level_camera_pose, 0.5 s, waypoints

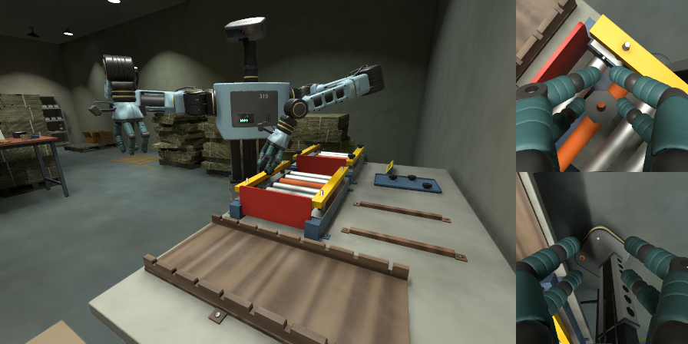R -379 119 690, 0 100 0, -78 0 63, 39, tips 19 -28 131, 19 28 131, -19 28 131, -19 -28 131. L 19 212 792, -49 87 -7, -15 0 99, 7, tips 19 14 128, 19 -9 127, -19 -23 131, -19 22 131. Base. Camera 379, -1 28 96, 100 3 0
R405530423500600500422500563039t500500500i500500500m500500500r500500500 L505553448451587493485500599007t500500500i500500500m500500500r500500500 B500500500

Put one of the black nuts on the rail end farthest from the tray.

Rr500499500 L484556453450587501503500600006t500499500i500501500m500514495r500486495
